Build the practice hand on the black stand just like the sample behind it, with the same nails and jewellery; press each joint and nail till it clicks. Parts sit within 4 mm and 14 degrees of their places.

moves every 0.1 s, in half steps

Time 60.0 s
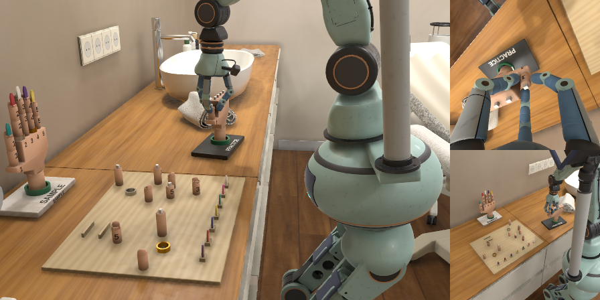C521 R492584551498600500403498477024t500481646i518510645m483510646e551461526

hold
Rm499500500
hold
hold
R500490500
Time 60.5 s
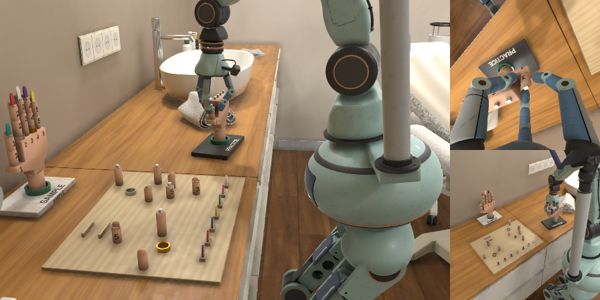C521 R492584551498600500403498477031t500477646i520512647m480512646e551461526

R499480498
R492472490
R480468483
R462472466
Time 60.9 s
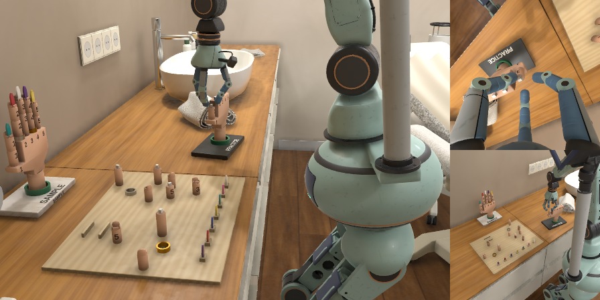C521 R489578548498600500403498477031t500477646i520512647m480511646e554461524

R444484450499500498500
R427504435
R419518426499500498500
R415528421499502498500
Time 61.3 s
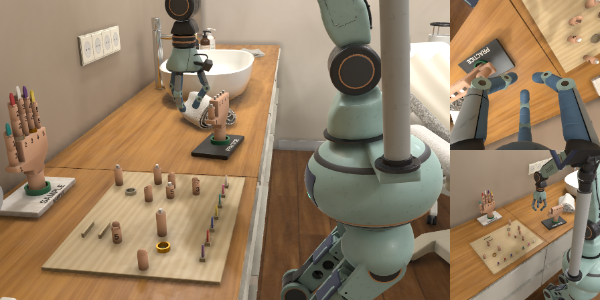C521 R476578536500600500403500477031t500477646i520512647m480511646e545464524

R415534421
R415536423
R415540423499502503500
R419542426
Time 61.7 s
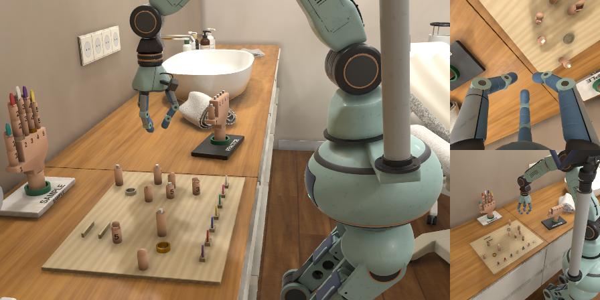C521 R455587517500600501402501479031t500477646i520512647m480511646e527472519

R423542430498502501500
R426542433
R437540442
R450536454
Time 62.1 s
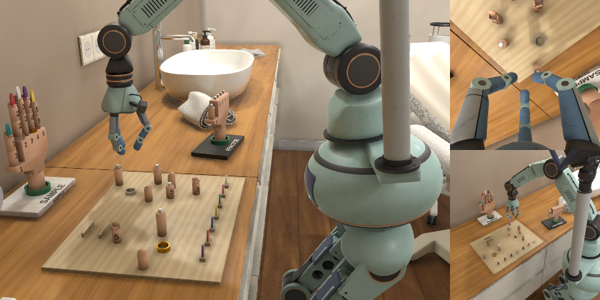C521 R440596503501600500402501479031t500477646i520512647m480511646e513484513

R463528468
R477518481
R487510490
R494504496
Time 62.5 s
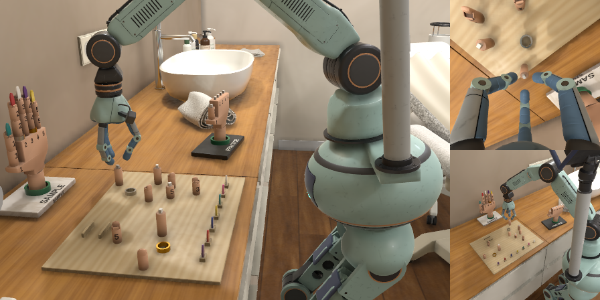C521 R435599499500600500402500479031t500477646i520512647m480511646e508490511

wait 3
R500502500
hold
R500500500
hold
hold
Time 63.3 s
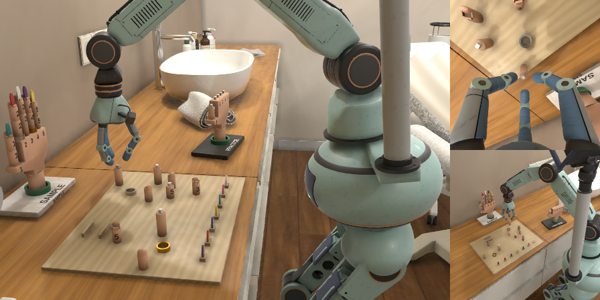C521 R435599499500600500402500479031t500477646i520512647m480511646e507490511

hold
R500502500500502500500
R503504501
R503510501500504500500
R503516501
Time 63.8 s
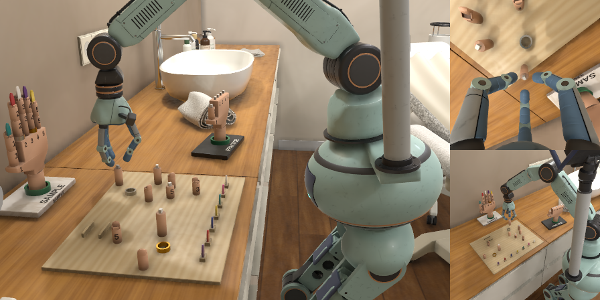C521 R435601499500600500402500481031t500477646i520512647m480511646e507490511

R503526501500504500500
R501530502
R500526500
R500516500
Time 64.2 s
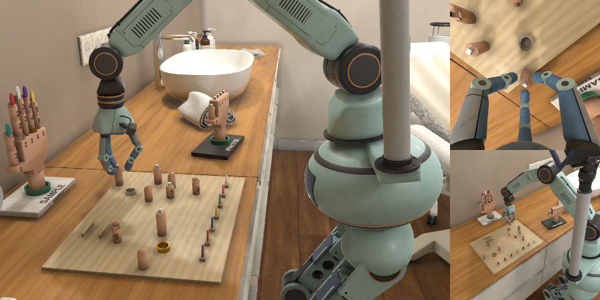C521 R436606499500600500401500483031t500477646i520512647m480511646e505493510

R500508500
hold
hold
Rt500504500i496497500m504498500
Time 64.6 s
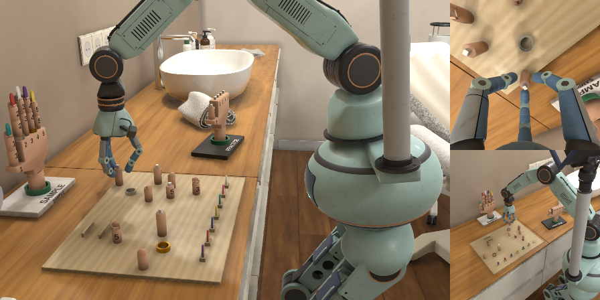C521 R436607499500600500401500483030t500477646i520512647m480511646e505493510

hold
Rt500504500i496497500
Rt500504500i495497500m504498500
Rt500504500m504498500
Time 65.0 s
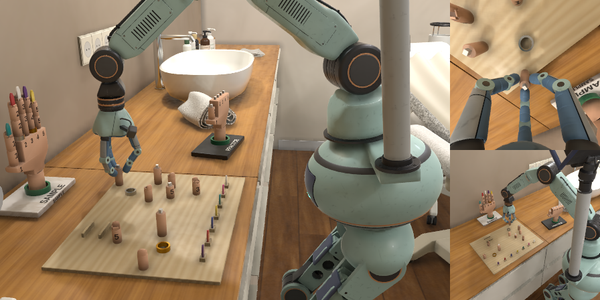C521 R436607499500600500401500483019t500482646i514508647m484509646e505493510

Rt500504500i495498500
Rt500502500i499500499m504498500
Rt500504498i493496496m506497497
Rt500514493i481488488m518490489
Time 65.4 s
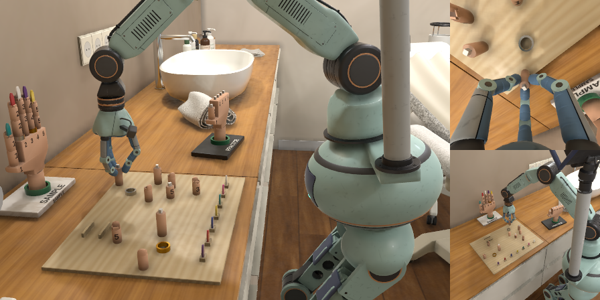C521 R436607499500600500401500483015t500484646i513507646m486508646e505493510

Rt500522487i472483479m527485480
Rt500517491i477487485m521488486
hold
hold
R501494502i478487485
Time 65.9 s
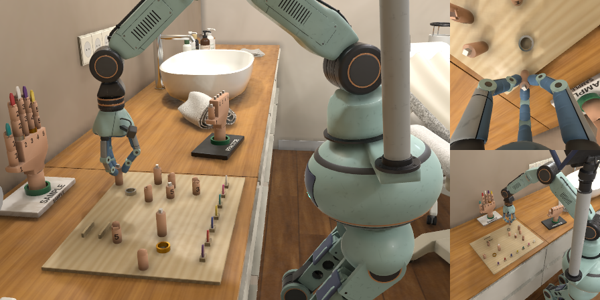C521 R436607499500600500401500483013t500485646i512507646m487507646e505493510

R504486505500502500500
R512476512500506500500
R523468525500510500500
R537458541500518500500
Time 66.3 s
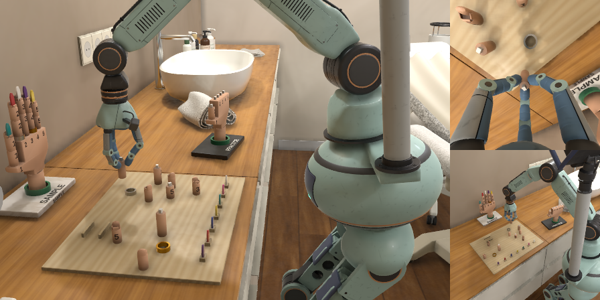C521 R438603502500600500401500487013t500485646i512507646m487507646e508489512

R547450556500528500500
R556446566500538500500t500518490i477486484m522488485
R563446571499544498500t500520488i474485481m525486482
R566448574501548497500t500523486i471483477m527484479
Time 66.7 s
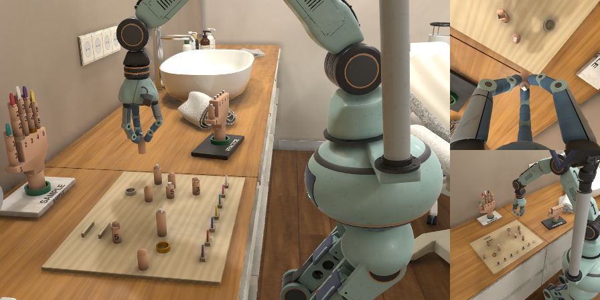C521 R450591516499600499401499514013t500485646i512507646m487507645e521477519

R566450574501552497500i470482476m529484478
R567448576499558498500t500523486
R567448576499560498500
R567450576501560497500
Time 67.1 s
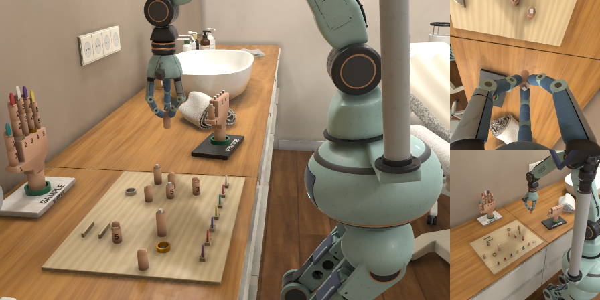C521 R465580532499600499415500553012t500485645i512507646m488507645e536467524

R567452578501560497500
R566454579502558499500
R565456577501554497500
R567460576501550497500
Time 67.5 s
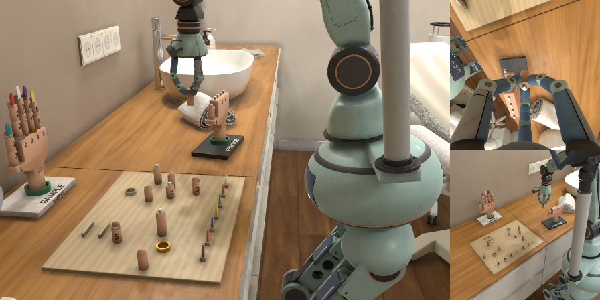C521 R480570549499600499446500584012t500485645i512507646m488507645e550462525

R564464575501544497500
R559472568501536497500
R554480562501530497500
R541490550502522499500
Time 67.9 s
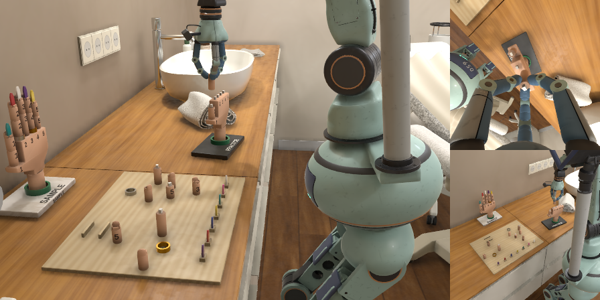C521 R493563564500600499472501596012t500485645i512507646m488507645e559459524

R529496538502514499500
R518500523501508497500
R509502511
R505502507
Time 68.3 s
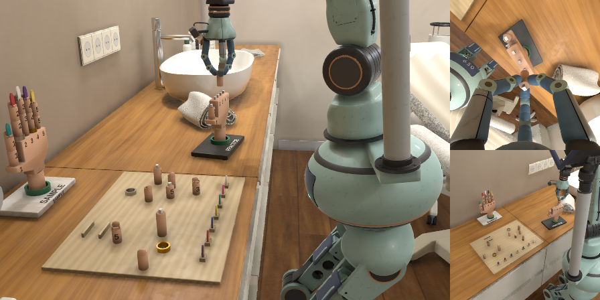C521 R498563570500600500480500598012t500485645i512507646m488507645e560459524

hold
hold
hold
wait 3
R500502500
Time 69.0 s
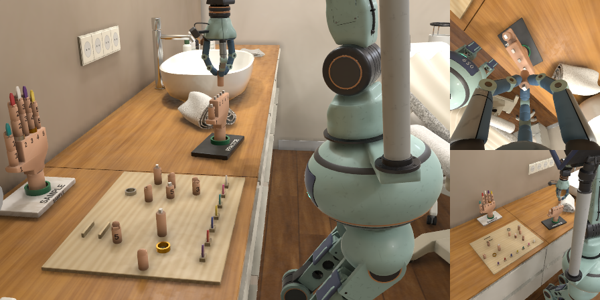C521 R498563570500600500479500598012t500485645i512507646m488507645e559459524

R500506500
R500510500
R500514500500498500500
R500516500
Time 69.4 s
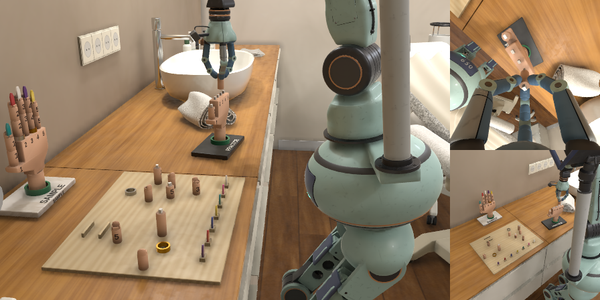C521 R498566570500600500478500598012t500485645i512507646m488507645e559460525

R500518500
R500518500
R500518500501498502500
R500518500
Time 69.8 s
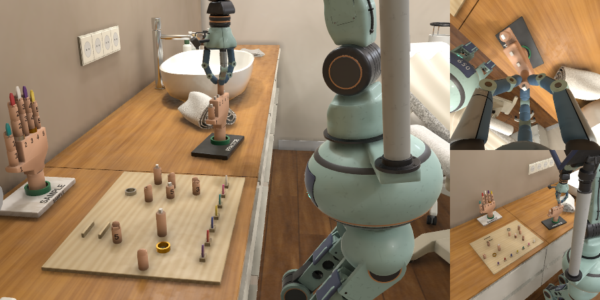C521 R498570570500600500478500597012t500485645i512507646m488507645e557460526

R500518500
R499518498
R499522498
R500520500
R500516500
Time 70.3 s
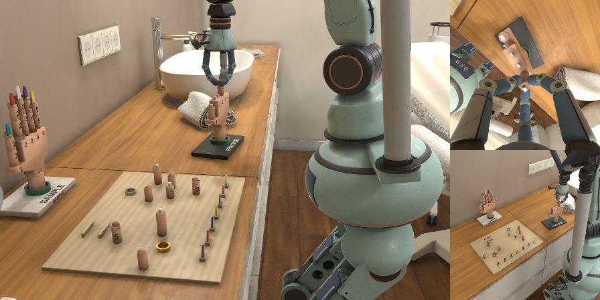C521 R498570570499600501478499597012t500486645i512507646m488507645e556460526

R500508500
R500502500
R500498500
R500494500
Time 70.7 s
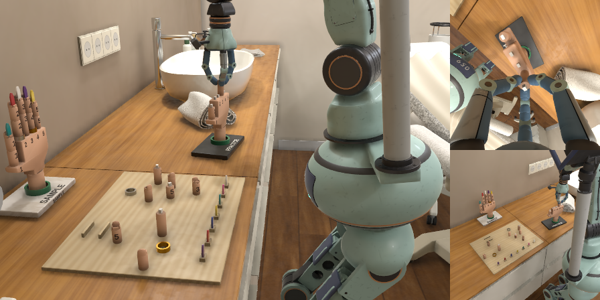C521 R498570570500600500478500597012t500486645i512507646m488507645e557460526

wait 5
Rt500512494i483490490m516491491
Rt500501500i499500500m501500500
Rt500498500i502501500m498501500
Rt500496499i503502499m497502499
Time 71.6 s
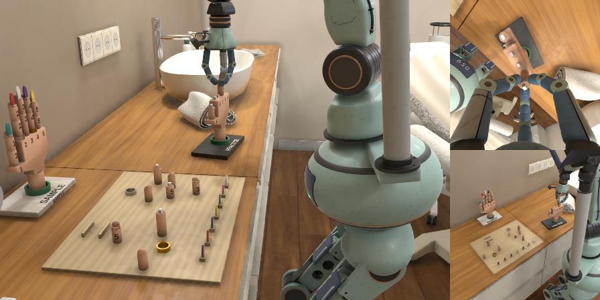C521 R498570570500600500478500597016t500484646i514508647m486508646e557460526

R500498500t500494499i506504499m495503499
Rt500493500i506504500m495503500
Rt500497501m496502501
Rt500499501
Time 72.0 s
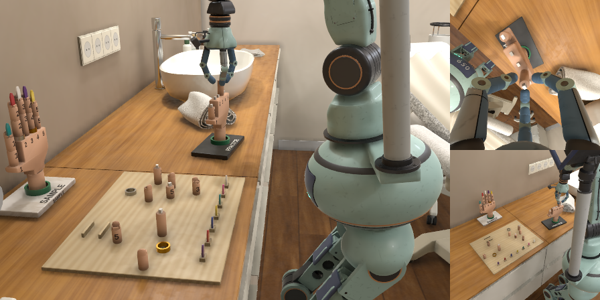C521 R498569570500600500478500597029t500477646i519511646m481511646e557460526

Ri501500500
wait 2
R500494500
R499484498
R499474492
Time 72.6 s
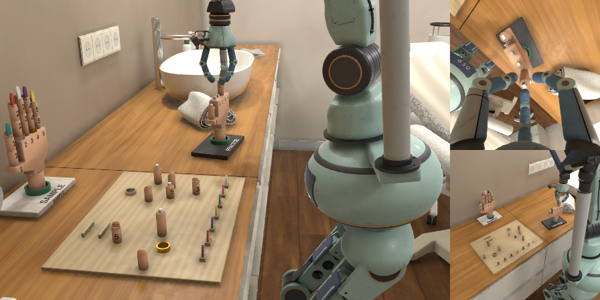C521 R498568570500600500478500597030t500477646i520511646m480511646e558460525

R497468484t500498500i502501500m498501500
R494468466
R489472444
R485482422
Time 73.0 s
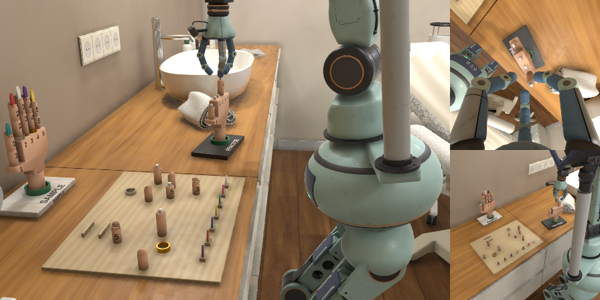C521 R497561562500600501478499597033t500475646i522512646m479512646e563459521

R481492404
R479500394
R479504387
R480508389
